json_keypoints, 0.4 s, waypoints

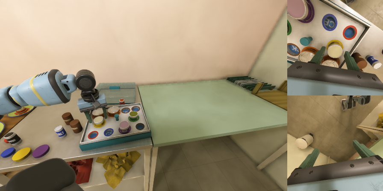R 340 -369 337, 0 0 -100, 0 100 0, 110. L 425 430 78, 0 0 -100, -81 59 0, 62. Base. Head 30 32. Camera 212 44 451, 74 42 -53, 49 -87 0
{"right": {"points": [339.7, -368.7, 456.8, 339.7, -433.6, 336.7, 339.6, -303.6, 336.8]}, "left": {"points": [425.3, 430.1, 198.5, 391.9, 454.3, 78.6, 458.0, 406.3, 78.4]}, "base": [0.0, 0.0, 0.000], "head": [0.516, 0.562]}

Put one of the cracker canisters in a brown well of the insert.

{"right": {"points": [339.6, -368.9, 456.8, 339.6, -433.7, 336.7, 339.5, -303.7, 336.8]}, "left": {"points": [412.2, 471.7, 236.6, 384.3, 502.0, 116.7, 439.8, 442.1, 116.4]}, "base": [0.0, 0.1, 0.000]}
